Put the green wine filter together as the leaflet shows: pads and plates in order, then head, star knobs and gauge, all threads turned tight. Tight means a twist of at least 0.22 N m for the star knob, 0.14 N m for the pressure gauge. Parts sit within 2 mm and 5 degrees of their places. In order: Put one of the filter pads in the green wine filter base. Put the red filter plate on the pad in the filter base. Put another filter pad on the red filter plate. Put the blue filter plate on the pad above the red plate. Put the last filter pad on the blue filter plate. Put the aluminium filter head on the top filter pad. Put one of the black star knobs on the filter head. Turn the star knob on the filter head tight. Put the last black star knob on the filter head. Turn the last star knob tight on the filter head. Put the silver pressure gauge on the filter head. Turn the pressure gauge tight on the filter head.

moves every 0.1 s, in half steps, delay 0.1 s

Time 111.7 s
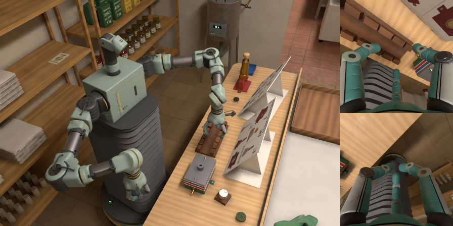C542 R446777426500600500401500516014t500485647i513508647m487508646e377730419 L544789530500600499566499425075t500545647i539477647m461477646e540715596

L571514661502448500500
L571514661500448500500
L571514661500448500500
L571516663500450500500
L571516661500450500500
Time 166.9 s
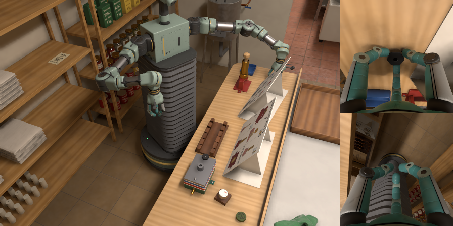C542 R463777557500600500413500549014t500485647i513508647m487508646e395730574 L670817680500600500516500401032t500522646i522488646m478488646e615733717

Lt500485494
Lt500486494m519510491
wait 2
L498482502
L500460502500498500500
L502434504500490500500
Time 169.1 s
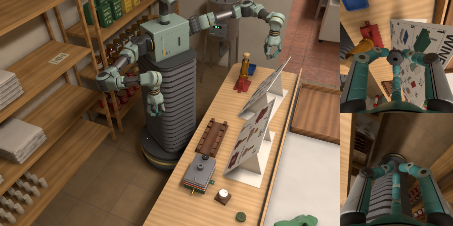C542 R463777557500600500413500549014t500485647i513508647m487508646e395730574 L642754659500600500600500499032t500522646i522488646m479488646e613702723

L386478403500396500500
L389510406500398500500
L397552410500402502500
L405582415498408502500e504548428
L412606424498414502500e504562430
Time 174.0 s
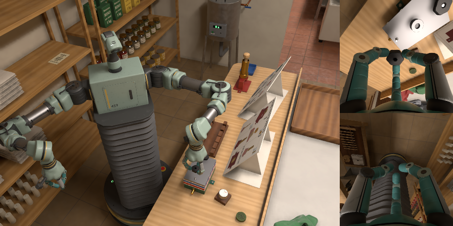C542 R357777442500600500434500575014t500485647i513508647m487508646e300730481 L511776459500600500556500583032t500521645i522487646m479487646e545716521

hold
hold
L498500500i478510489
hold
hold
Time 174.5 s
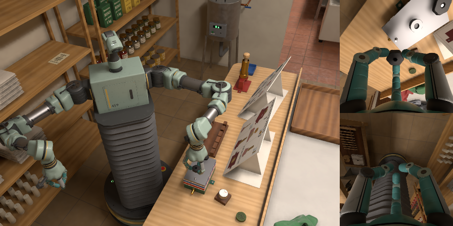C542 R357777442500600500434500575014t500485647i513508647m487508646e300730481 L512776459500600500556500583032t500521645i522487646m479487646e545716521

L498514502t501487495m521509490
L496530502
L496544502
L496544502
L498532504
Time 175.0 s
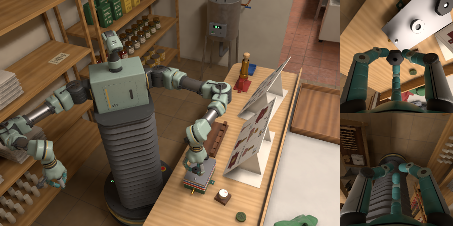C542 R357777442500600500434500575014t500485647i513508647m487508646e300730481 L511780459500600500556500583032t500521646i522487646m479487646e545718521

hold
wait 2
L500500502
hold
L500504504
L499508510
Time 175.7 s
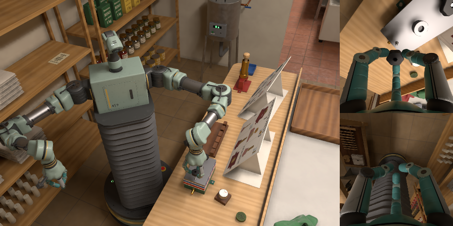C542 R357777442500600500434500575014t500485647i513508647m487508646e300730481 L511784459500600500556500583032t500521646i522487646m479487646e545721521

L498514514
L498516514
L499518512
L499518508
L499520506
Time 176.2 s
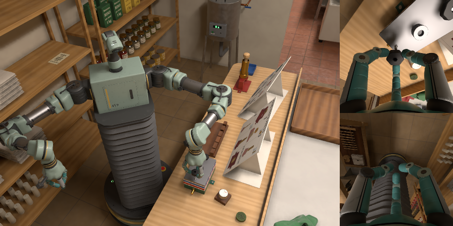C542 R357777442500600500434500575014t500485647i513508647m487508646e300730481 L511786461500600500556500583032t500521646i522487646m479487646e546722522

L500520504
L500520504
L500522502
L500524502
L500526502
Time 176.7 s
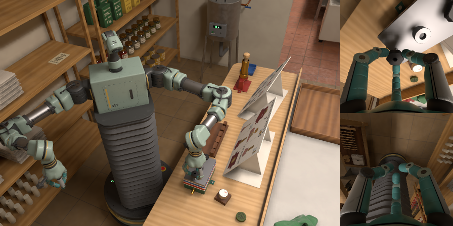C542 R357777442500600500434500575014t500485647i513508647m487508646e300730481 L511791461500600500556500583032t500521646i522487646m479487646e546724522

L500526502t501487494i478509489
L500522502
L500518502
L500510502500502500500
L500506502500530500500
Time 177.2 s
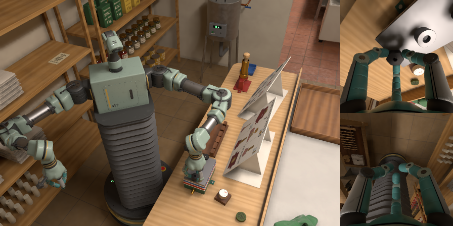C542 R358777442500600500434500575014t500485647i513508647m487508646e300730481 L511795461500600500556500583032t500521646i521486646m478488646e546727522

L500502502500576500500
L500500500500618500500
L500500500500642500500
L500500498500652500500t501488495i479512489m522507490
L498500498500654500500
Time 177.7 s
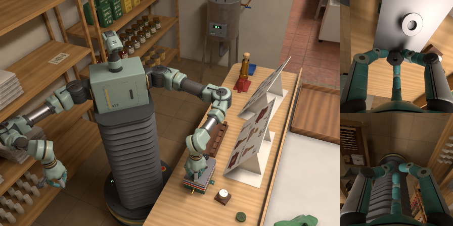C542 R358777442500600500434500575014t500485647i513508647m487508646e300730481 L511795461500600500594500535032t500521646i521486646m478489646e546725521

L498500498500656500500
L496500498500656500500e491472489
L496500500500656500500
L496500500500654500500i479512489m523506490
L494500501500654500500
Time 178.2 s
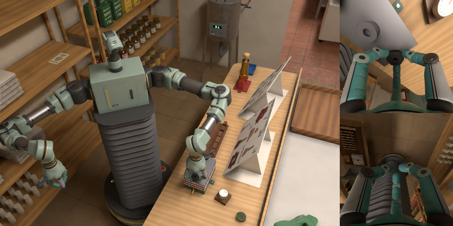C542 R358777442500600500434500575014t500485647i513508647m487508646e300730481 L511796460500600500567500426032t500521646i521487646m478488646e544719520

L494500501500654500500
L494500503498656500500
L494500503498656500500
L496500504500656500500
L495500506500656500500
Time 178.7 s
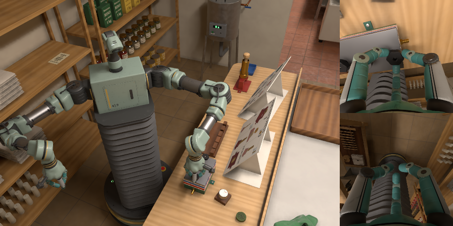C542 R358777442500600500434500575014t500485647i513508647m487508646e300730481 L510796460500600499476499403032t500521646i522487646m479488646e543716519

L495500506500656500500
L497500506500656500500
L497500506500654500500
L499500508500654500500e494478497
L499500508500654500500
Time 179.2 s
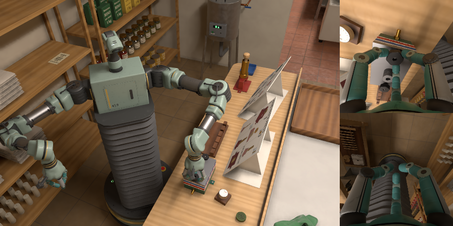C542 R358777442500600500434500575014t500485647i513508647m487508646e300730481 L510796461500600500403500476032t500521646i522487646m479487646e542713518

L499500506500656500500
L501500506500656500500
L501500506500656500500
L502502504500656500500
L502500504500654500500
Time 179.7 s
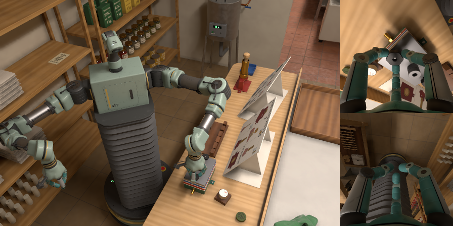C542 R358777442500600500434500575014t500485647i513508647m487508646e300730481 L510796461500600500433500574032t500521646i522487646m479487646e542710518

L502500504500628500500
L502500502500584500500
hold
hold
hold
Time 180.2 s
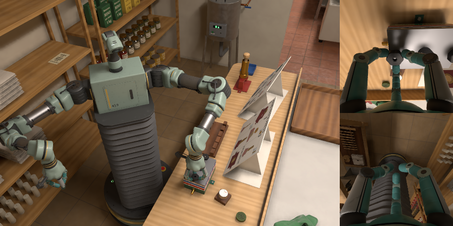C542 R358777442500600500434500575014t500485647i513508647m487508646e300730481 L511796461500600500496500600032t500521646i522486646m479487646e541708518

hold
L498500504500496500500t501491497i484509493m517506493
L498500502500484500500t500497499i494503498m506502498
L498500502500444500500t500501500i501500500m499500500
L498502500500400500500t500502500i502499500m499499500
L500502498500364500500t500503500i502498500m498499500
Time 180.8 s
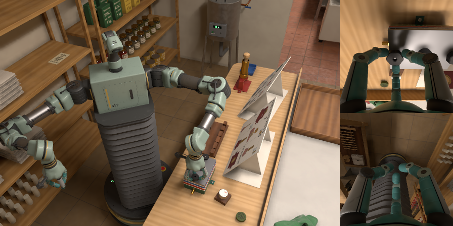C542 R358777442500600500434500575014t500485647i513508647m487508646e300730481 L510796461500600500487500599034t500522646i523486646m478486647e541708518

L502502498500348500500t500504500i503497500m497499500
L502500498500344500500t500507500i503498500m496499500e502510500
L502500498498344500500i502500500m498499500
L502500500500344500500t500504500m499500500
L502500502500342500500
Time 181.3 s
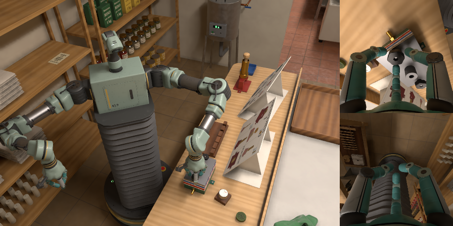C542 R357777442500600500434500575014t500485647i513508647m487508646e300730481 L511796461500600500409500542045t500529646i526484646m474484647e542711518

L500500502500342500500
L500500502500342500500
L500500502500344500500
L500500502500344500500
L500502502500344498500
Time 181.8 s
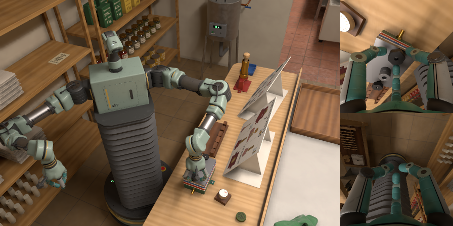C542 R357777442500600500434500575014t500485647i513508647m487508646e300730481 L511796461500600500421500439046t500531646i527485646m474484647e543714519

L500502502500342500500e502512500
L500500502500342498500
L500500502500342500500
L500500504500344500500
L500502502500344500500
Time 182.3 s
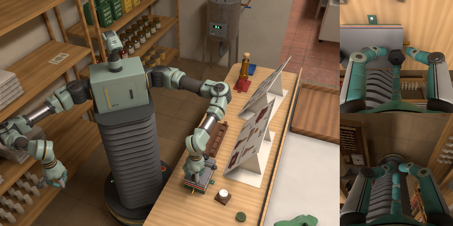C542 R357777442500600500434500575014t500485647i513508647m487508646e300730481 L511796461500600500519500402046t500531646i527485646m474484647e544717519

L500500502500344500500
L500502502500344500500
L500500502500342500500
L500502502500342500500
L500500502500342500500
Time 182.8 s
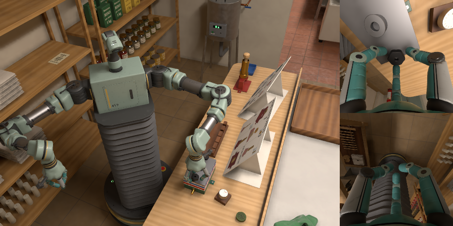C542 R357777442500600500434500575014t500485647i513508647m487508646e300730481 L511796461500600500596500471046t500531646i527485646m474484647e545722520

L500500502500344500500
L500500502500344500500
L500500502500352500500e500518500
L500502502500392500500
L500500502500438500500
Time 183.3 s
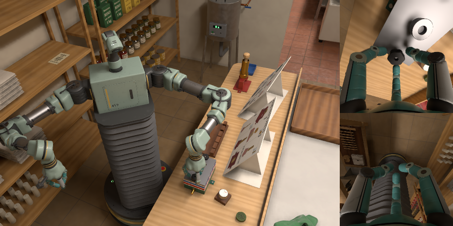C542 R357777442500600500434500575014t500485647i513508647m487508646e300730481 L511796461500600500570500572046t500531646i527485646m474484647e545727521

L500500502
hold
L500502502500500500500
hold
hold
L500500502500502500500t500496500i497502500m504502500
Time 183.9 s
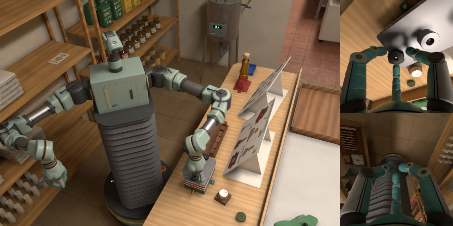C542 R357777442500600500434500575014t500485647i513508647m487508646e300730481 L511796461500600500548500588046t500531646i527485646m474484647e545727521

L500500502500512500500t500489500i490506500m510506500
L500500502500552500500t500489500m510506500
L500500502500598500500t500499500i498501500m502502499
L500500502500634500500t500494497i492505496m509505495
L500502502500650500500t500488494i485510491m517509490
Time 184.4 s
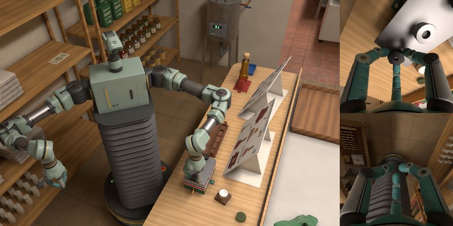C542 R357777442500600500434500575014t500485647i513508647m487508646e300730481 L511796461500600500573500568034t500525647i522487647m478488647e545726521

L500502502500654500500t500484493i481512489m521510489
L500500502498656500500i482512490
L500498502498656500500i483512490
L500498504500656500500
L500500502500656500500
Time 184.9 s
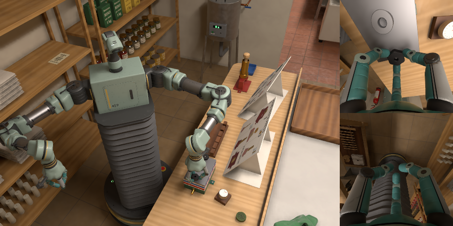C542 R358777442500600500434500575014t500485647i513508647m487508646e300730481 L511796461500600500595500468031t500523646i520487646m479489646e545722520

L500500504500656500500m520509490
L500498502500656500500e494474495
L502498504500656500500
L502500502500656500500
L502500504500656500500
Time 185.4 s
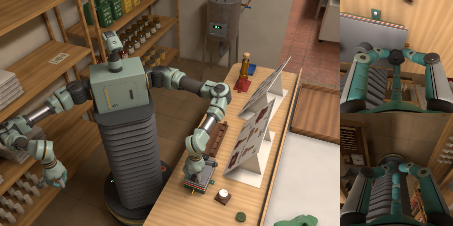C542 R357777442500600500434500575014t500485647i513508647m487508646e300730481 L511796461500600500516500401031t500523646i520488646m479489646e544718519

L502500504500656500500i484512491
L502500504500656500500
L502500502500656500500
L502498502500654500500
L502500502500654500500
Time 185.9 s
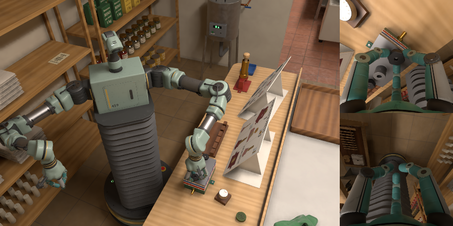C542 R357777442500600500434500575014t500485647i513508647m487508646e300730481 L511796461500600500420500440031t500523646i520488646m479489646e543714519

L502500502500656500500
L502500502500656500500e492478495
L502500502500656500500
L502500502500656500500t500485493i483512491m520508490
L500500502500656500500
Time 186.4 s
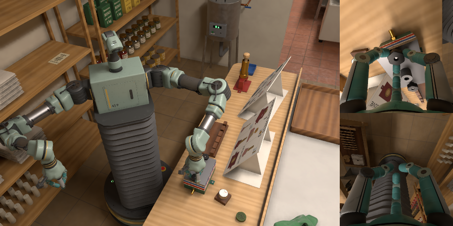C542 R357777442500600500434500575014t500485647i513508647m487508646e300730481 L511796461500600500410500543031t500523646i521488646m480489646e542711518

L500500502500656500500
L500498502500648500500
L500498502500608500500
hold
hold
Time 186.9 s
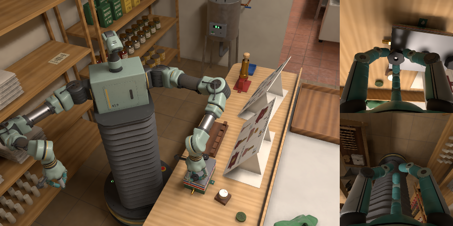C542 R358777442500600500434500575014t500485647i513508647m487508646e300730481 L511796461500600500484500599031t500523646i522488646m480488646e541708517

L500498502500506500500
hold
Li482512490m518510490
hold
L500500502498498500500t500493497i491506496m510505496
L500500502498494500500t500499500i500500501m501500500
L500500502500468500500t500501500i501499500m499499500
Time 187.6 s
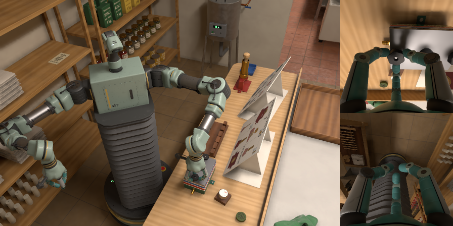C542 R358777442500600500434500575014t500485647i513508647m487508646e300730481 L511796461500600500489500599032t500524646i522488646m480488646e541708517

L500500502500422500500t500502500i502499500m498498500
L500500500500380500500t500503499i503498499m497498499
L500500500500356500500t500505500i503497500m495498500
L502500502500348500500t500505500
L502502504500346500500t500503501
